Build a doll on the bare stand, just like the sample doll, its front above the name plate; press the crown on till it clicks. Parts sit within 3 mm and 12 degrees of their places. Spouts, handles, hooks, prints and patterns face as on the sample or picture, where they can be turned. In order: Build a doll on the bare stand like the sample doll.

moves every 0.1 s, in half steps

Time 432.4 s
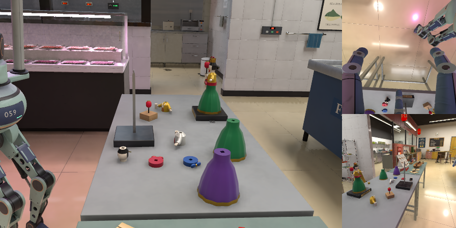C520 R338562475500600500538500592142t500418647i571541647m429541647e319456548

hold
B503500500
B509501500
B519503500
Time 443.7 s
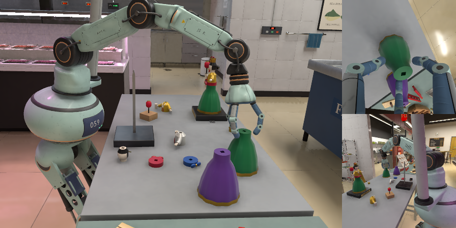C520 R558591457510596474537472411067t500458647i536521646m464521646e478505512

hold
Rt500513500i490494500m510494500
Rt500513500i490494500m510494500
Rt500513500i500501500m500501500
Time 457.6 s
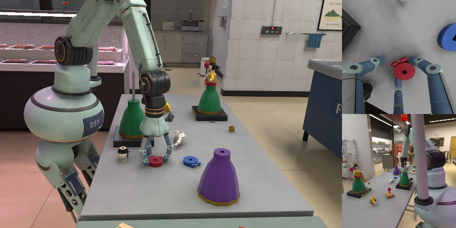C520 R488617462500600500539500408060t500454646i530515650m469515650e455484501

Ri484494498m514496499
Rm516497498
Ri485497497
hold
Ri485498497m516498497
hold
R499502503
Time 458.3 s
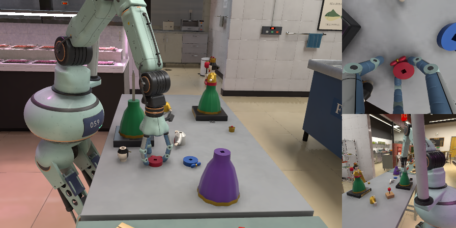C520 R488617462500600499539499408058t500454646i530514651m470514651e455484502

R501492502
R500480500502498499500
R500460500502488499500
R499444503500480500500
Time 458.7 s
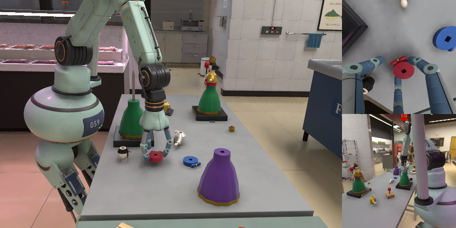C520 R488611462501600500545500411059t500454646i530514651m470514651e453481503

R498436505500472500500
R496438506501466502500
R496438506501462502500
R496436511500462500500
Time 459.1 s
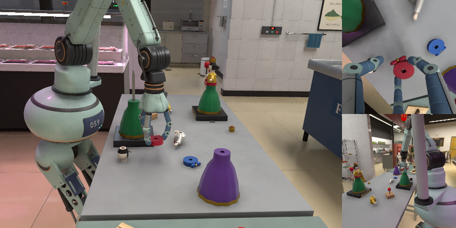C520 R487597463500600500566500425059t500454646i530514651m470514651e448473509

R495436513500462500500
R494438516500462500500
R493438519500462500500
R491440519501462502500
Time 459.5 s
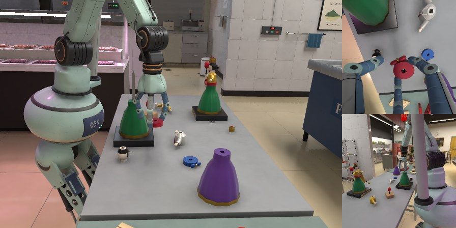C520 R485583467501600500585499447059t500454646i530514651m470514651e441466517

R490442522501462502500
R489444525500464500500
R489444529500462500500
R488446532501462502500
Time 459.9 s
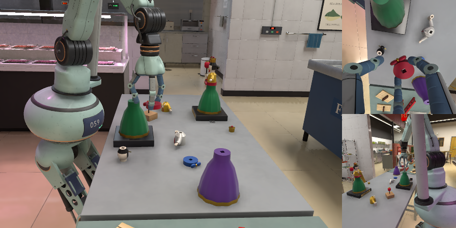C520 R483571473500600500597500474059t500454646i530514651m470514651e434460525

R487448533501464502500
R486450535500464500500
R485454538502462499500
R484454541503462501500
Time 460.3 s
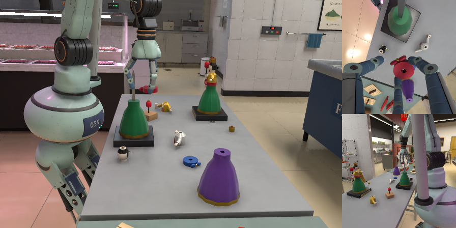C520 R480560481501600500600499503059t500454646i530514651m470514651e426455534

R483456543501464502500
R483458543500464500500
R483458543500462500500
R483458543501462502500
